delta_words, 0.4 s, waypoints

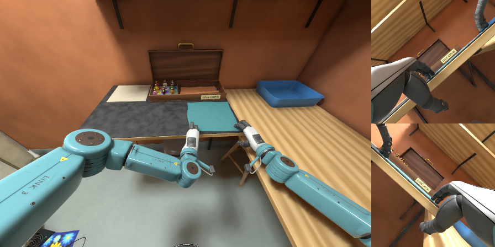R 254 444 401, -14 70 70, -14 -71 69, 65, tips 15 8 124, 21 87 125, 4 88 125. L 39 448 391, 6 70 71, -5 71 -70, 75, tips 15 -2 124, 21 -93 125, 4 -93 125. Base. Head -3 43. Camera 426, 0 68 73, 100 0 0

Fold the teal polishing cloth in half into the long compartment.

R down 6 tipnear 1 close 15t500500500i500495501m501496501 L down 5 tipnear 1 close 15t500500500i500505500m501505500 B500500500 E500499
